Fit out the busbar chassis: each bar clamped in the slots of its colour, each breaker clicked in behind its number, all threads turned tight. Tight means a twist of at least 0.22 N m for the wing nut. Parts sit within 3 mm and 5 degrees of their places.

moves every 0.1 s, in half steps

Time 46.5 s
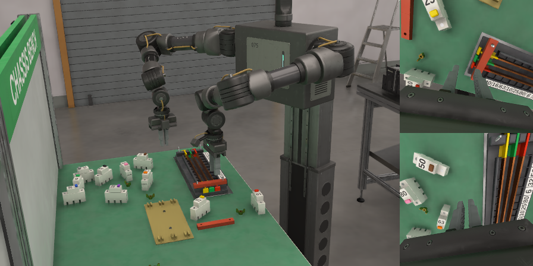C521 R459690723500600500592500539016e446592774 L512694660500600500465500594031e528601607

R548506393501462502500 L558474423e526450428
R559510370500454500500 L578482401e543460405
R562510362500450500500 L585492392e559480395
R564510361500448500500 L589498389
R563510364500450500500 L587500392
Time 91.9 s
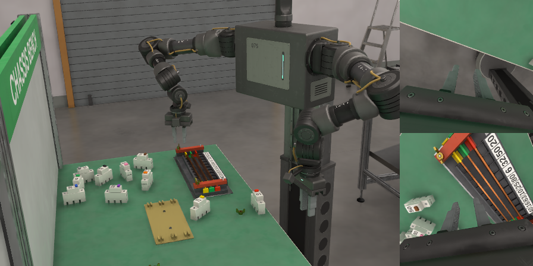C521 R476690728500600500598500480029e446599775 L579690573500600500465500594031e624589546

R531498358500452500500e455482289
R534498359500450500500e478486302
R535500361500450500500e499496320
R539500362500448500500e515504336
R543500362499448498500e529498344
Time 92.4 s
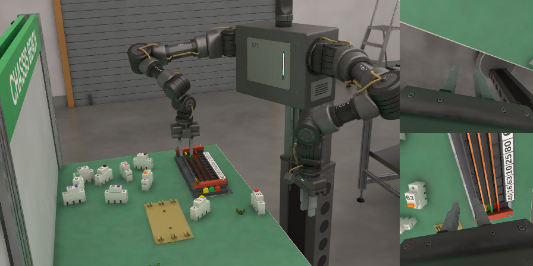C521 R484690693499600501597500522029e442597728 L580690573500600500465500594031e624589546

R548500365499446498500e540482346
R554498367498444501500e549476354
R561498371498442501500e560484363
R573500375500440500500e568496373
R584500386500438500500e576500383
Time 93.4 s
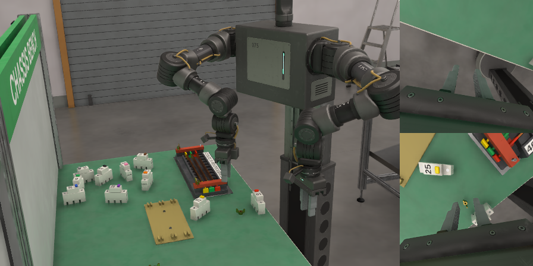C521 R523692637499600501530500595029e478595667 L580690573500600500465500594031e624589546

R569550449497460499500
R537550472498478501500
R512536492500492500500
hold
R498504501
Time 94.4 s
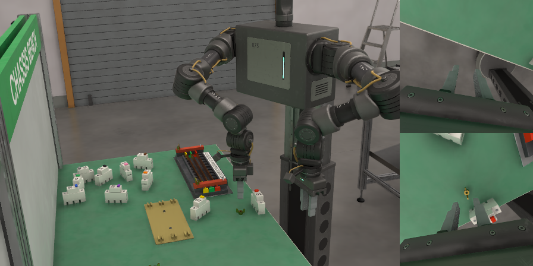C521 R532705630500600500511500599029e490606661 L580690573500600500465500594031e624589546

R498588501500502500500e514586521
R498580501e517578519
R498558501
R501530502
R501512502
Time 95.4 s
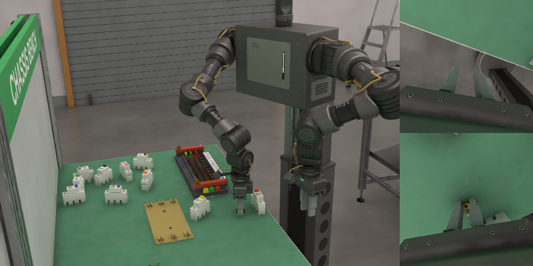C521 R532722630500600500512500599015e493622665 L580690573500600500465500594031e624589546

hold
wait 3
R500486500
R500468500
R500438500
R498416501
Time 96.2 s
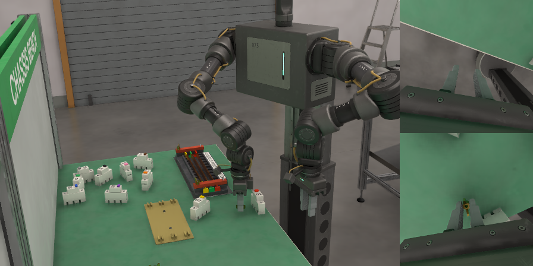C521 R532716630500600500512500599014e491618665 L580690573500600500465500594031e624589546

R500400500
R500402500e481424488
R501422502500500500500e490424484
R501450502e496444489
R501478502
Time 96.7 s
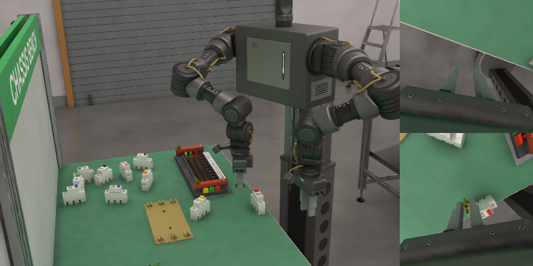C521 R532695630500600499512501599014e487602662 L580690573500600500465500594031e624589546

hold
hold
B500500499
B501500492
B502500479
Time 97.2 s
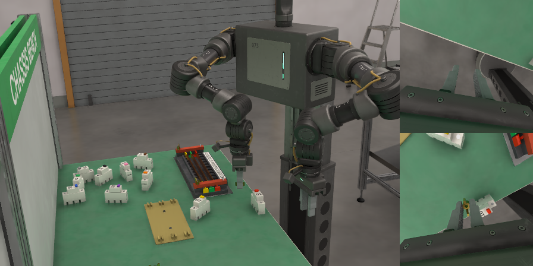C521 R532695630500600500512500599014e487601663 L579690573500600500465500594031e623589546

B504500463
L494500502 B506500450
R494500502 B508500439
L492498503 B508500430
R497500503500502500500 L496498501 B508499426
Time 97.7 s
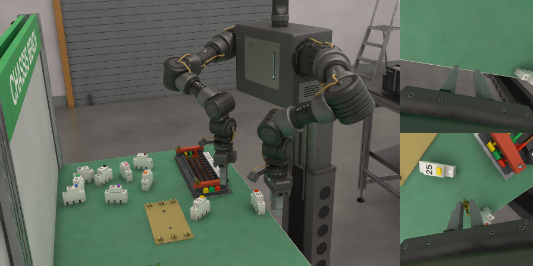C521 R518695639500600500528500596014e478601681 L556690575500600500481500598031e590589540

B508499426
B509499429
B508499434
B507500442
B505500454
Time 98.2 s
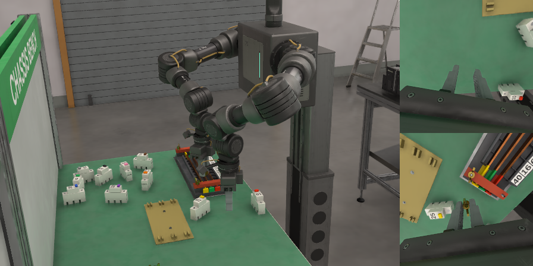C521 R499695659500600500554500584014e473601707 L517690587500600500509500600031e546589543

R504498499 L504500499 B504500467
B502500483
R505498496 L506500498
R502498495500498500500 L505500496
R501500497
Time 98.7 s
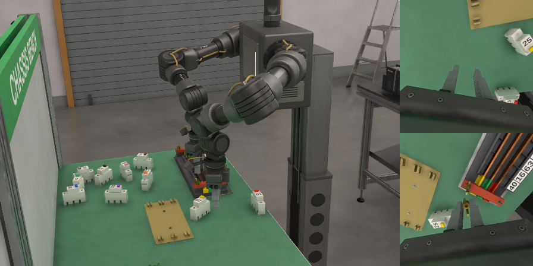C521 R496695664500600500560500580014e472601713 L510690591500600500515500599031e536589545

hold
hold
hold
hold
hold
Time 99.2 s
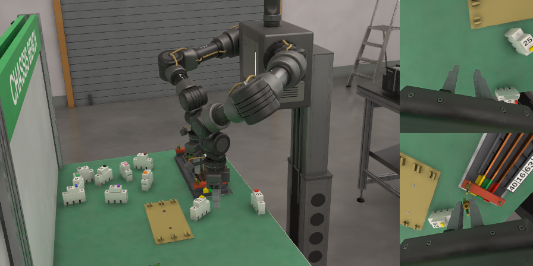C521 R496695664500600500559500581014e472601713 L510690591500600500515500599031e536589545

R501500502
R500500517500498500500
R500502538500494500500
R500504572500490500500
R500506604502486499500
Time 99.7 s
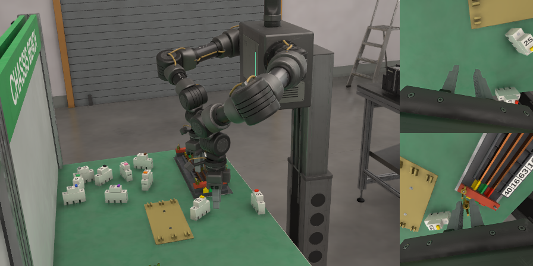C521 R496695670500600500556500583014e470602719 L510690591500600500515500599031e536589545

R500508629502482499500
R502508639500480500500
R501508644500478500500e467498613
R501508644502478499500
R501508644502480499500
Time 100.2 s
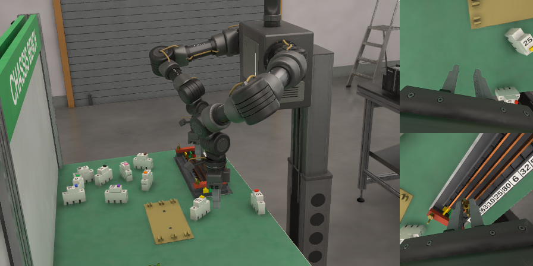C521 R496697703499600500541500591014e461602745 L510690591500600500515500599031e536589545

R503510643502480499500
R503510643500480500500
R501510644500478500500
R502508641500480500500e526500662
R502510641502480499500e542498672
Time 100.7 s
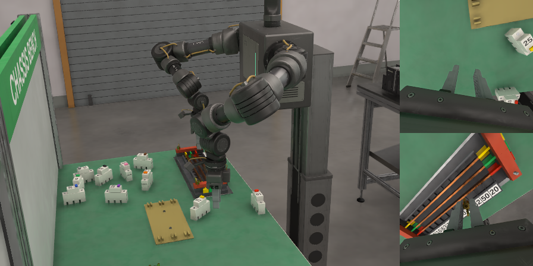C521 R497699738500600500525500597014e463604782 L510690591500600500515500599031e536589545

R502512635502480499500e561498669
R501518620502482499500e572500659
R501520589500486500500e564500618
R500520555
R500512523
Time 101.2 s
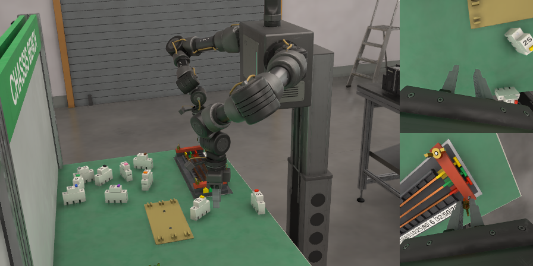C521 R498703764500600500512500599014e477604814 L510690591500600500515500599031e536589545

hold
R499500498
hold
hold
R500502500
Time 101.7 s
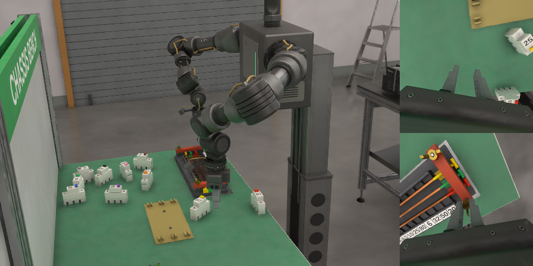C521 R497704764500600500512500599014e478605815 L510690591500600500515500599031e536589545

R498504501
R498510501500498500500
R500514500
R500516500
R500514500
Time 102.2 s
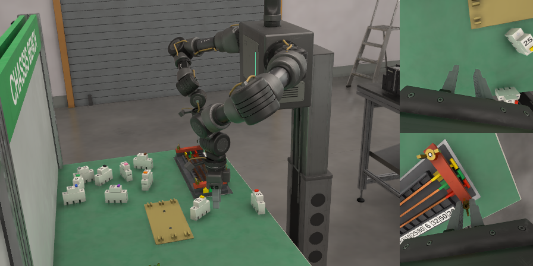C521 R497707765500600500511500599014e479606816 L510690591500600500515500599031e536589545

R500510500
hold
hold
R502502499500500500524
hold
hold
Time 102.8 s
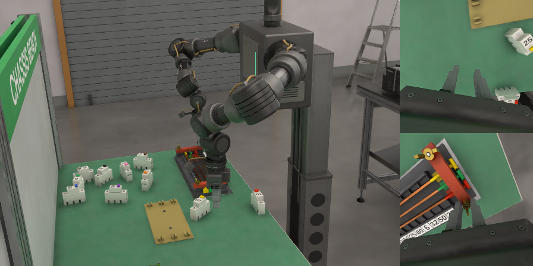C521 R497708765500600500511500599025e479607816 L510690591500600500515500599031e536589545

hold
R498498501
R485496505500490500500
R471494514500478500500
R466496524498470501500
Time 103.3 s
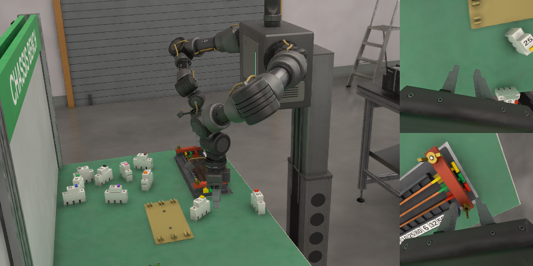C521 R496708765500600500507500600038e480606817 L510690591500600500515500599031e536589545

R471498533500470500500
R486500539500470500500
R503500539500470500500e540502543
R529500534500470500500
R550500523500470500500
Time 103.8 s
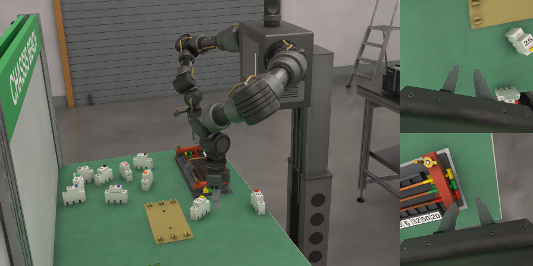C521 R493707774500600500479500598038e488605826 L510690591500600500515500599031e536589545

R552502503500470500500
R540502482500470500500
R519500464500470500500
R499500454502468499500
R472500450500468500500
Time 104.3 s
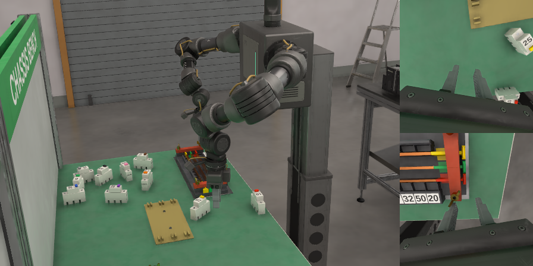C521 R500707770500600500455500589038e485608823 L510690591500600500515500599031e536589545

R449498456500470500500
R441498476500472500500
R447500499500470500500
R464500523500470500500
R478500535498470501500
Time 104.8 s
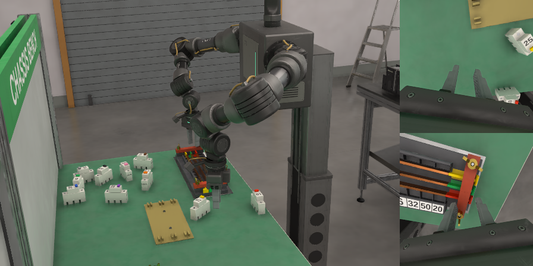C521 R489707766500600500433500575038e481606818 L510690591500600500515500599031e536589545

R505500545498470501500e531484540
R527500548500470500500
R542500530500470500500
R542500506500470500500
R536500481500470500500
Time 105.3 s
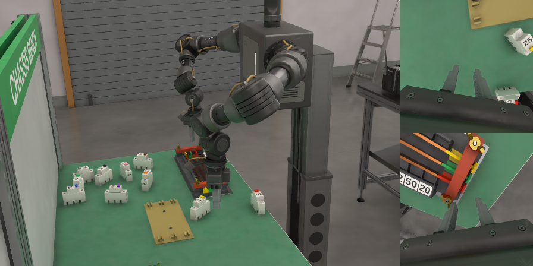C521 R494707773500600499417500555038e487605826 L510690591500600500515500599031e536589545

R527500463502470499500
R506500445502470499500
R484500436500470500500
R464500445500470500500
R457500468500470500500
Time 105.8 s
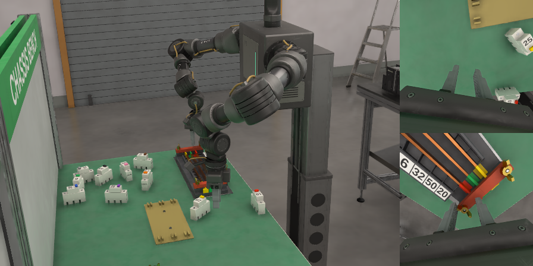C521 R494708762500600500405500532038e478608813 L510690591500600500515500599031e536589545

R456500496500472500500
R464500517498472501500
R478500539498470501500
R496500554500470500500
R517500549500470500500e533490541
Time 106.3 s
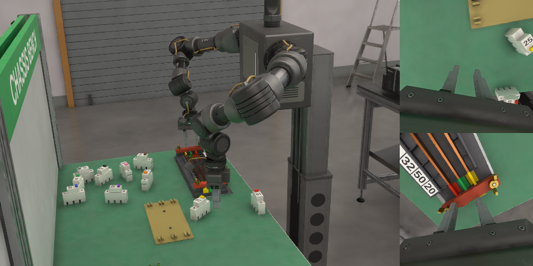C521 R487708765500600499401500510038e481605818 L510690591500600500515500599031e536589545

R532500531500470500500e522494526
R542500505500470500500
R542500486502470499500
R536500458500470500500
R523500437500470500500
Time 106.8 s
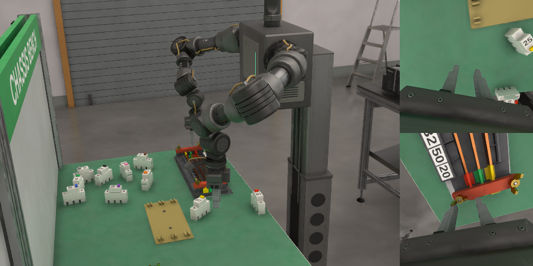C521 R494708768500600500401500485038e481606818 L510690591500600500515500599031e536589545

R503500435500470500500
R482500449500470500500
R469500471500470500500
R461500490500470500500
R460500520500470500500
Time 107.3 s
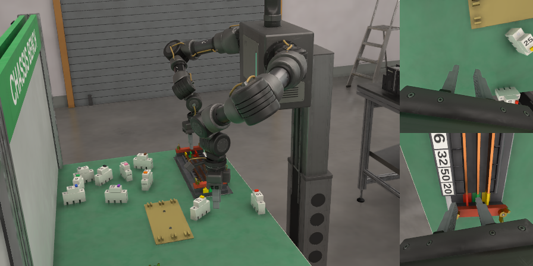C521 R492708756500600500408500460038e474608807 L510690591500600500515500599031e536589545

R466500543500470500500e523478547
R485500549500470500500e527480554
R508500542500470500500e525490542
R532500525500470500500e517500526
R544500512500470500500e510506511
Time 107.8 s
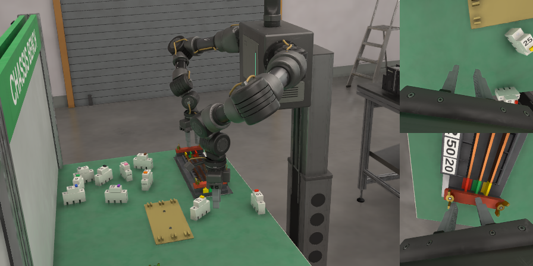C521 R489708765500600500423500436038e479605817 L510690591500600500515500599031e536589545

R555500487500470500500
R555502470500472500500
R534502482499482498500e495524480
R505504509e519514519
R492502520e526506531
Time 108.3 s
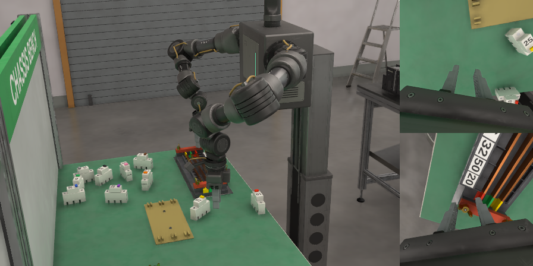C521 R498708763500600500436500423038e479609815 L510690590500600500515500599031e536589545

R496502514500500500500e514504516
hold
R499500498500500500469
hold
hold
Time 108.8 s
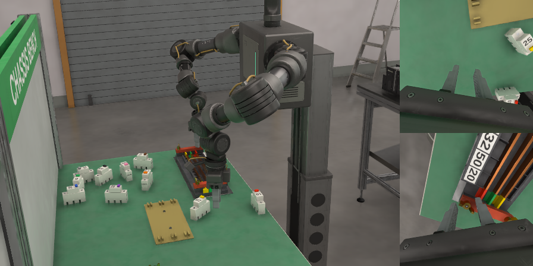C521 R497708765500600500436500423031e481609817 L510690591500600500515500599031e536589545

hold
hold
hold
hold
hold
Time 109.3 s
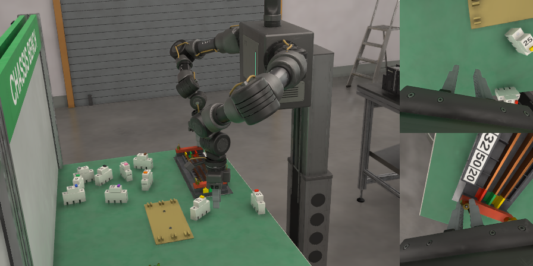C521 R498708764500600500436500423013e481609817 L510690591500600500515500599031e536589545

R498500501500544500500
R498500501500588500500
R498500501500616500500
R500500500500618500500e499500498
R501500502500618500500
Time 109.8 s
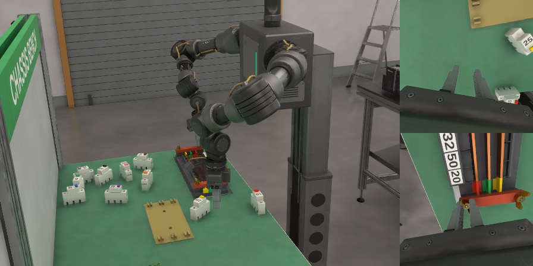C521 R497708764500600500405500469013e481610817 L510690591500600500515500599031e536589545

R501500502500618500500
R501498502500618500500
R501498502500618500500e501500497
R503498501500618500500
R503498501500618500500
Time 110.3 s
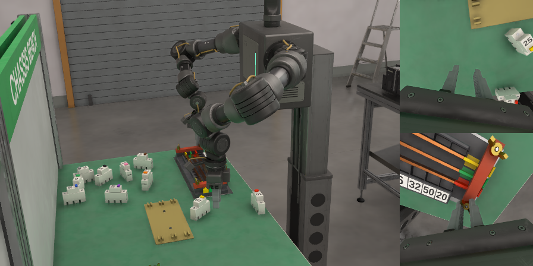C521 R497708764500600500429500570013e482610818 L510690591500600500515500599031e536589545

R503498501500618500500
R503498501500620500500e497496497
R504498499500620500500
R504498499500618500500
R504498499500618500500
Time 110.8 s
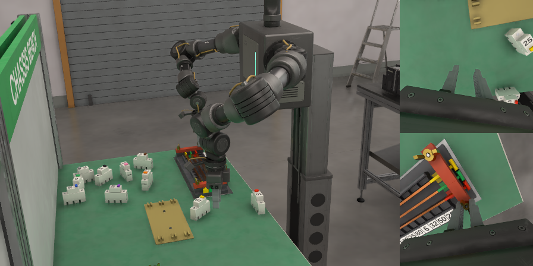C521 R497708765499600500511500599013e482610818 L510690591500600500515500599031e536589545

R504498499499618498500
R503498497500620500500e498502501
R503498497500618500500
R503498497498620501500e499498498
R503498497498612501500
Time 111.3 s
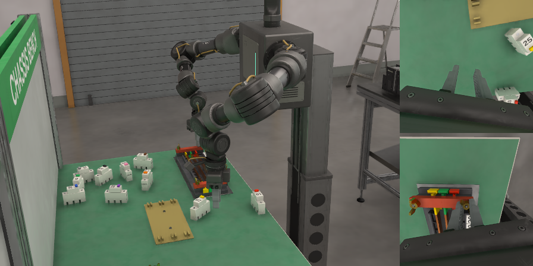C521 R497709765500600501593500537013e482611817 L510690591500600500515500599031e536589545

R503498497498576501500
hold
hold
hold
R501498497497504499510
hold
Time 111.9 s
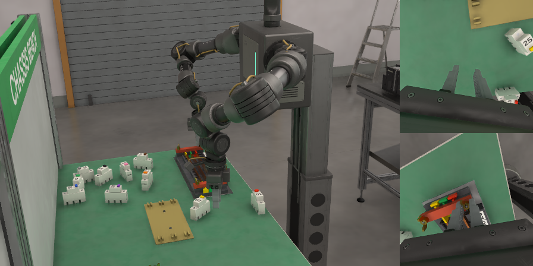C521 R497709765500600501600500505013e482611818 L510690591500600500515500599031e536589545

R501496497500502500500
hold
R499492498 L492502494500498500500
R500480500 L480504484500496500500
R497452499 L457510466500490500500
